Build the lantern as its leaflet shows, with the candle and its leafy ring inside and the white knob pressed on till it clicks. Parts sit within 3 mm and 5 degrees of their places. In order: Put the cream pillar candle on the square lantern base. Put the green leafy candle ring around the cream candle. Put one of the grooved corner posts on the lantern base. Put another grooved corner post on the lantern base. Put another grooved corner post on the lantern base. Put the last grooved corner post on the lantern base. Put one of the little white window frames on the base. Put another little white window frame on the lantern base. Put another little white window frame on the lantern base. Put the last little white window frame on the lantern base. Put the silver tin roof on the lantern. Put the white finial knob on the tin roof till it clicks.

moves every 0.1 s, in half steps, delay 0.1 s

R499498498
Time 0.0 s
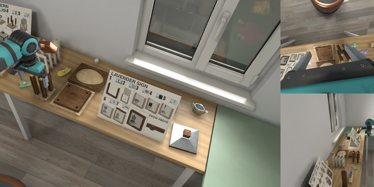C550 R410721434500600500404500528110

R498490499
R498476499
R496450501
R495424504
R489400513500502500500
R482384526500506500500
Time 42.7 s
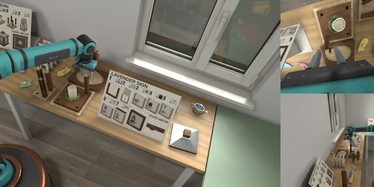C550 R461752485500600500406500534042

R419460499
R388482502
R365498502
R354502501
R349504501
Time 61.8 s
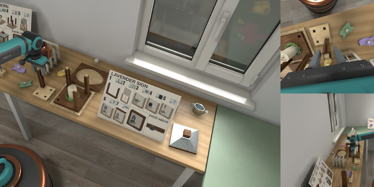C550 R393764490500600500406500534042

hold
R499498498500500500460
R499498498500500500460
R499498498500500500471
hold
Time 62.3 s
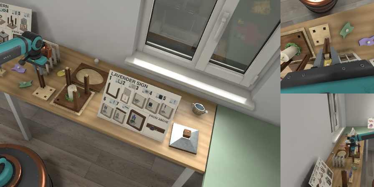C550 R393764490500600500406500534021

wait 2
R499482498
R499464498
R503436497500496500500
R506422492500488500500
R519432483500470500500
R532454470500448500500
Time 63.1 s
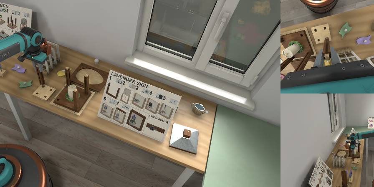C550 R393756490500600500405500532021

R546476458500428500500
R556486450500414500500
R558492447500408498500
R561494445500404498500
R559494446500404498500
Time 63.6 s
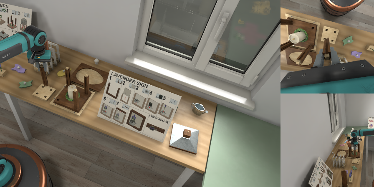C550 R404750481500600501403500474021

R559494446498404499500
R559494447498406499500
R557494448498408499500
R550500454499420499500
R542506462499434498500
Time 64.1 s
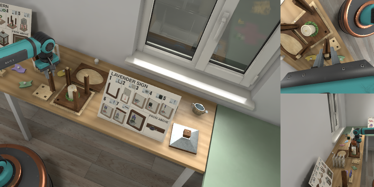C550 R417749470499600500443500418021

R526520477499458498500
R514528487500476500500
R504522494
hold
R499502498
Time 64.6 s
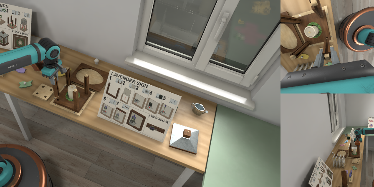C550 R421753466500600500466500406021

hold
hold
R497510499
R498524501
R498532501
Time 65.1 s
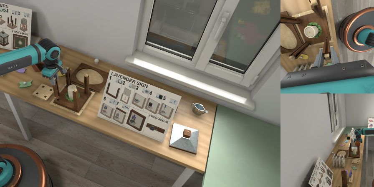C550 R421754466500600500466500406021

R500528500
R499522498
R499518498
R499518498
R499514498
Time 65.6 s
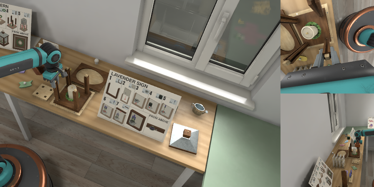C550 R421760466499600500466500406021

R499508498
hold
hold
R497502499500500500521
hold
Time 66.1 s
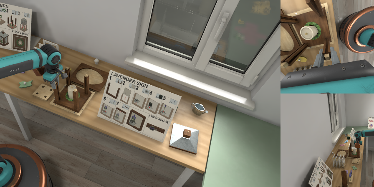C550 R422762466499600500466500406034

hold
R499498498
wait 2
R499484498
R499464498
R497436499
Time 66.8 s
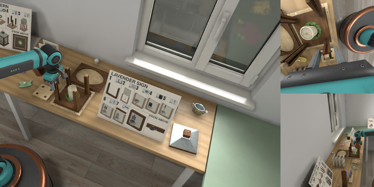C550 R422760466499600500466500406042

R496416501
R490416514
R482432532500500500488
R466462563
R452486592
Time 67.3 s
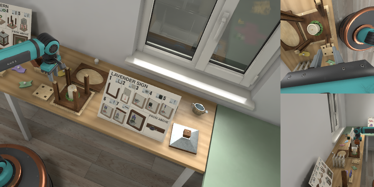C550 R420746469500600500466500406030

R439502614
R434508624
R430512630
R431512631
R429512632
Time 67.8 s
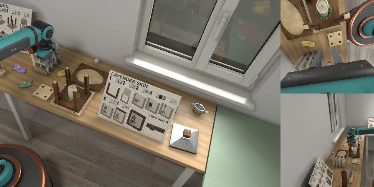C550 R406747497500600499466499406030

R431512631
R431512631
R432512629
R436510619
R444508605
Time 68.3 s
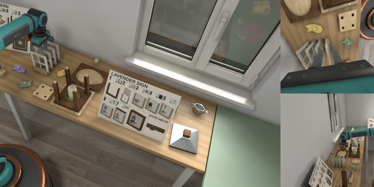C550 R393750522500600499466499406030

R458506579
R470504553
R484500527
hold
hold
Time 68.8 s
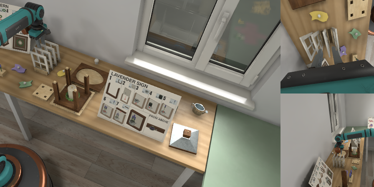C550 R385751536500600500466500406030

hold
R499510498
R499522498
R499538498
R501548497
R501550497
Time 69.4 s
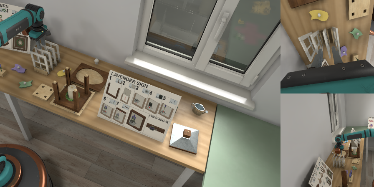C550 R385755537500600500466500406030

R501546497
R499536498
R499530498
R499518498
hold
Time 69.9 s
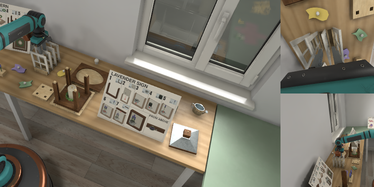C550 R385765537500600500466500406030

hold
hold
R499498498500500500470
hold
hold
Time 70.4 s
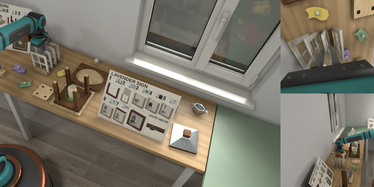C550 R385766537500600500466500406011

hold
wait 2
R499480498
R499458498
R499422498
R501392497
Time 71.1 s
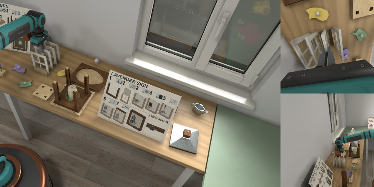C550 R385762537500600500466500406005

R504366494500502500500
R510352488500508500500
R528352471500518500500
R550362451499532498500
R574388427499548498500
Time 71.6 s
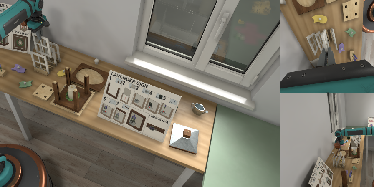C550 R388734534500600500460500408005

R593414410500560500500
R604434399500566500500
R610446395500570500500
R611448393499570498500
R614452393499572499500
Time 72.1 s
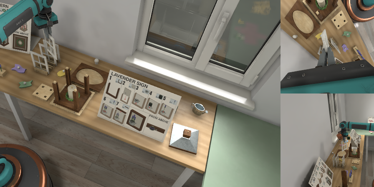C550 R408717515499600501424500435005

R613450393498572499500
R613452393498572499500
R610450393499570497500
R611452393499570497500
R609452392499570498500
